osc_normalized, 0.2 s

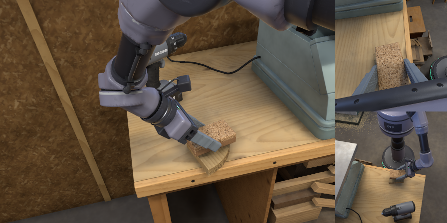R 538 124 60, 13 -64 -75, -98 -19 0, 61. Camera 79 255 508, 79 -8 -60, -18 -98 -11

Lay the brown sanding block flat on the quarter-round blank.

[-0.001, -0.001, -0.062, 0.000, 0.000, 0.000, 0.06]
